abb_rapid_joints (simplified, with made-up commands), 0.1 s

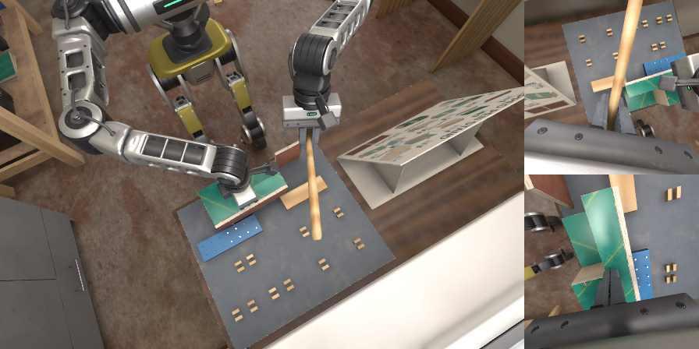R joints 89 16 -95 67 -89 85 -39, 537 -76 120, -1 0 -100, 100 0 -1, 1. L joints 90 30 -75 88 -101 88 29, 549 102 252, 32 -15 -93, -46 -89 -2, 12. Torso joints 390. Base. Camera 754 -88 806, -33 11 -94, 47 88 -6
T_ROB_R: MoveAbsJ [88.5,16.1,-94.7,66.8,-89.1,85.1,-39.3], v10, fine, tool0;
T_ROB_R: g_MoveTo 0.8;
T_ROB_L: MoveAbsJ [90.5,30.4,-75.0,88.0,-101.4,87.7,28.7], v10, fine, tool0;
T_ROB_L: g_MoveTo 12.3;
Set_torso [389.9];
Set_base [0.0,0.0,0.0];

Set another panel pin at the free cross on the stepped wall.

T_ROB_R: MoveAbsJ [88.3,16.0,-94.9,66.9,-89.3,84.7,-39.2], v20, fine, tool0;
T_ROB_R: g_MoveTo 0.0;
T_ROB_L: MoveAbsJ [90.5,30.3,-74.9,87.9,-101.4,87.8,28.6], v10, fine, tool0;
T_ROB_L: g_MoveTo 0.0;
Set_base [0.1,0.0,0.0];
